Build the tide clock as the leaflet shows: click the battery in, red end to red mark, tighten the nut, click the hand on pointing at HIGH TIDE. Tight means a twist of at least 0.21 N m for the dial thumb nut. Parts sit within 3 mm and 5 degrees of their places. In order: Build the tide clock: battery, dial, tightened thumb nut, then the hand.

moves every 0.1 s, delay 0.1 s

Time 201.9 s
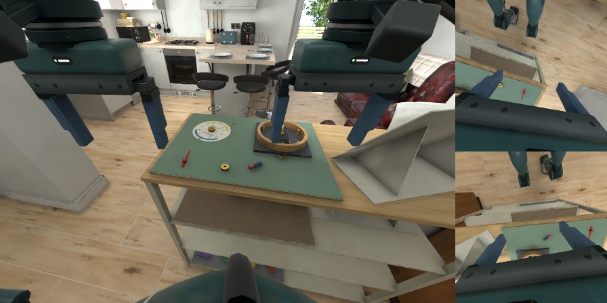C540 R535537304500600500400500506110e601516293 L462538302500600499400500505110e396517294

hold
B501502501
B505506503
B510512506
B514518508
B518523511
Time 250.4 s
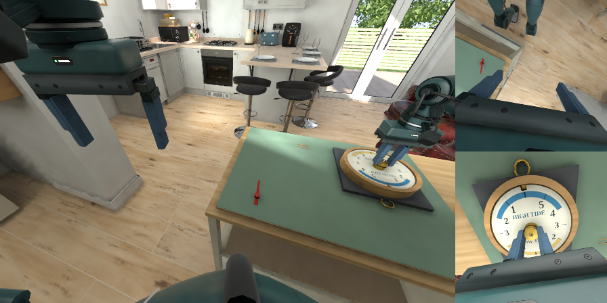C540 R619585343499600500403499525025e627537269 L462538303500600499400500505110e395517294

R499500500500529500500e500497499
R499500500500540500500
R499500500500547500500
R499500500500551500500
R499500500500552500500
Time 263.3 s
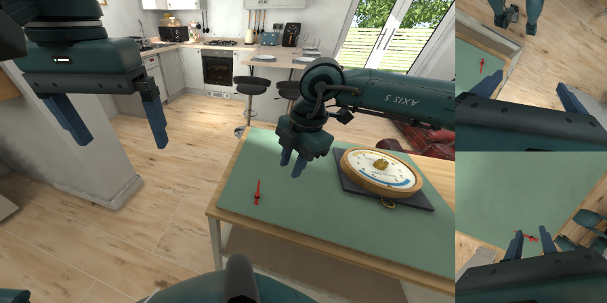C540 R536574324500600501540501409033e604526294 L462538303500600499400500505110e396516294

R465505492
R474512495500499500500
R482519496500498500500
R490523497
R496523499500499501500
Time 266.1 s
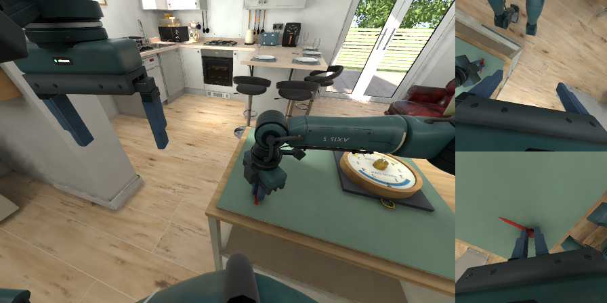C540 R523597322499600500543500410014e595537301 L462538303500600499400500505110e396517294

R500473500500499500500
R501463500500492500500
R503461501500484500500
R510465503500477500500
R518473505500472500500
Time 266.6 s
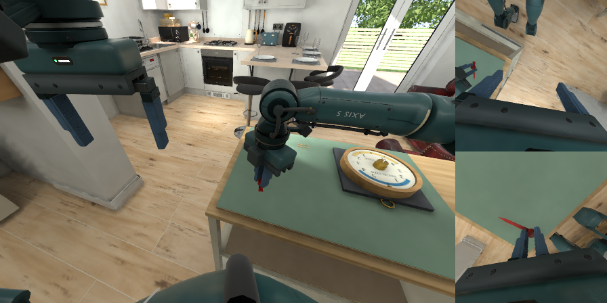C540 R525579323499600500562501422014e597529300 L462538303500600499400500505110e396517294

R528484506500469500500
R537494508500467500500
R544499509500462500500
R549500511500458500500
R551500511501457500500e528505475
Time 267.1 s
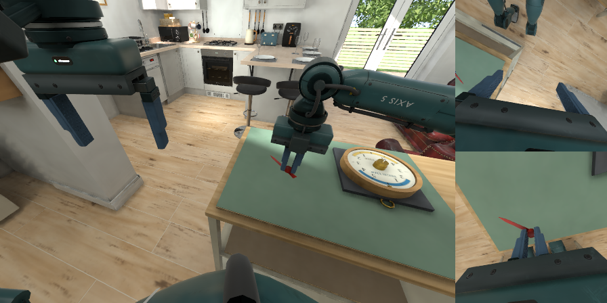C540 R545574327499600499598501478014e610531290 L462538302500600499400500505110e396517294

R551500511501457500500e525503475
R551500511501457499500
R550500511500456499500
R550500511500456500500
R551501512500456500500
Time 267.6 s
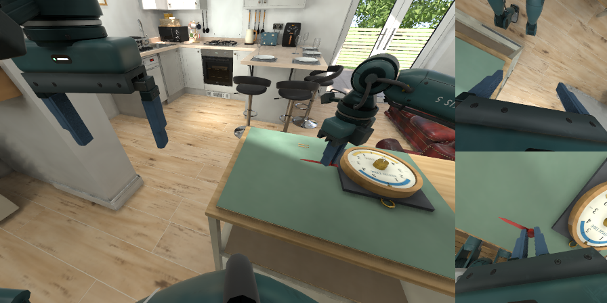C540 R573574333499600499583501556014e622534278 L462538302500600499400500505110e396516294

R551501511501457500500
R550500511501457500500
R550500511501456499500
R550500511501456499500
R547500510500459499500
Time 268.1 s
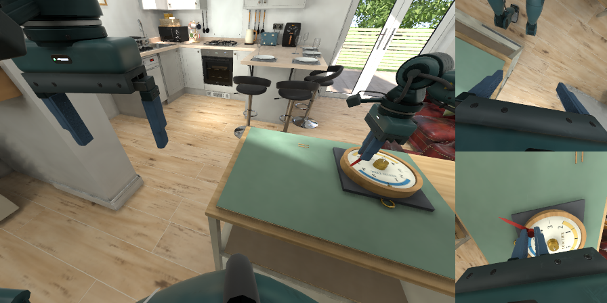C540 R601574339499600500515500599014e627536270 L462538302500600499400500505110e396516294

R543500509500463499500e501497498
R534501508500469500500e500495499
R526503506501477500500e500498501
R516507504501486499500
R507511501500494499500
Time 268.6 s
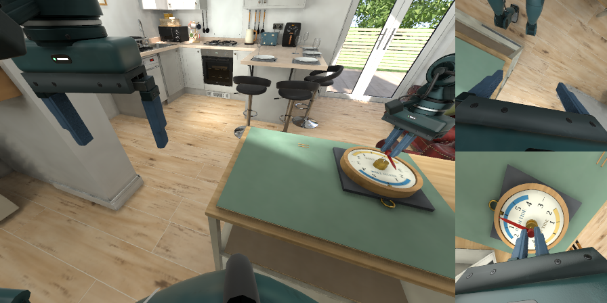C540 R618575343499600500466499594014e627535270 L462537303500600499400500505110e396516294

R502508500
hold
hold
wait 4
R500500500500499500500
R499501500
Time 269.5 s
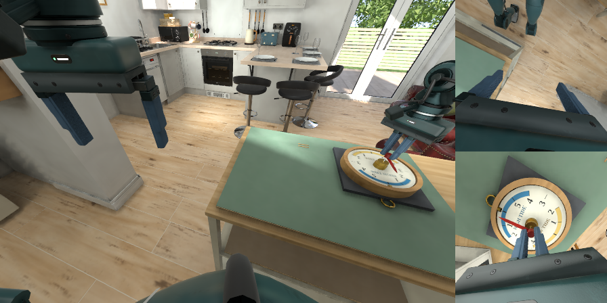C540 R619577343500600500464500593014e627536270 L462537303500600499400500505110e396516294

R499502500
R499503500
R500504500
R500504500
R500503500
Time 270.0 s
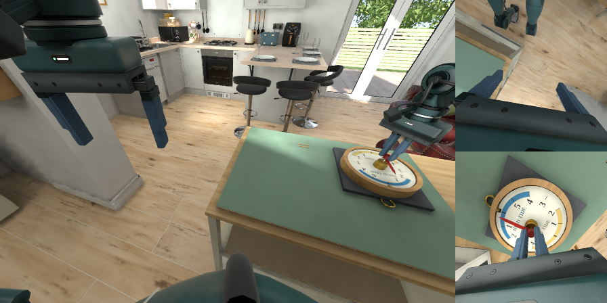C540 R619579343500600500464500593014e627536270 L462537303500600499400500505110e396516294

R500503500
R500504500
R500505500
R500505500
R500505500
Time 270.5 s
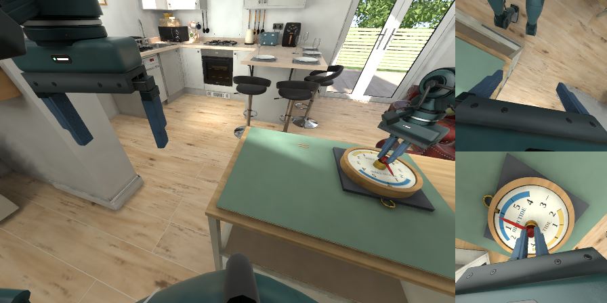C540 R619581343500600500464500593014e627537269 L462537303500600499400500505110e396516294

R500504500
hold
hold
R499502500
hold
R499501500
R500500500
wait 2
R499500500500500500515
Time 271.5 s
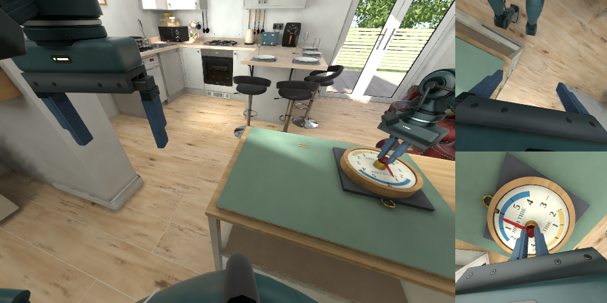C540 R619581343500600500464500593014e627537269 L462537303500600499400500505110e396516294

R499500500500500500510
hold
hold
hold
hold
R500489500
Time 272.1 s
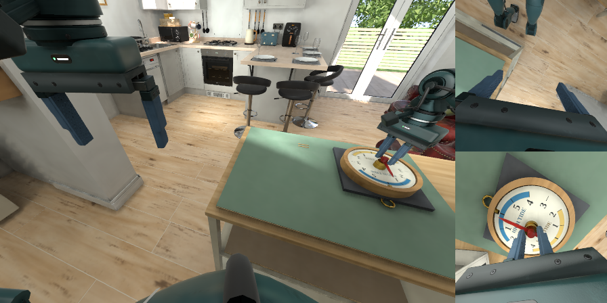C540 R618581343500600500464500593024e627537269 L462537303500600499400500505110e396516294

R500477500
R499468499
R497464495500500500526
R493464487
R489466479
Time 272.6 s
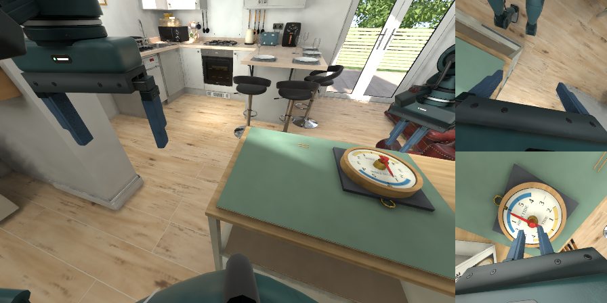C540 R617565340500600501463499593034e627532269 L462537302500600499400500505110e396516294

R487469475
R486473475
R488478478e504491489
R490482482e503489489
R493488487
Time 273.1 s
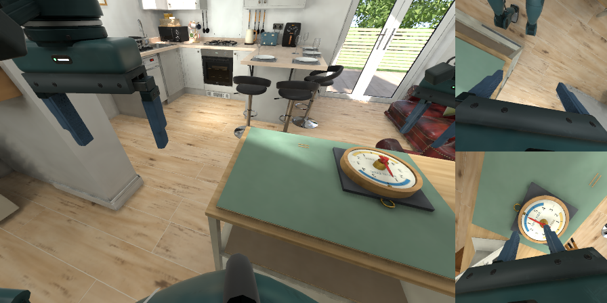C540 R610551328500600501464499593050e630528262 L462538303500600499400500505110e396517294

R496493492
R498496496
hold
hold
hold
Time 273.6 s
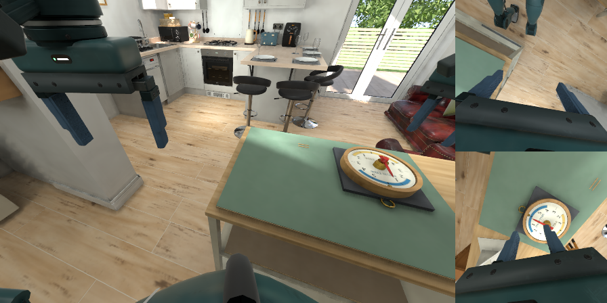C540 R609549325500600500464500593050e630527261 L462537303500600499400500505110e396516294

hold
hold
hold
hold
hold
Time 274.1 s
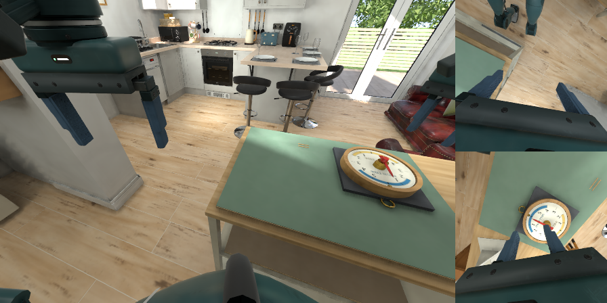C540 R609549326500600500464500593050e630527261 L462538303500600499400500505110e396516294

hold
hold
hold
hold
hold
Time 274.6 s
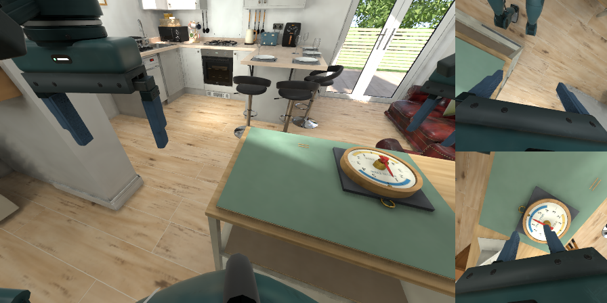C540 R609549326500600500464500593050e630527261 L462538303500600499400500505110e396516294

done
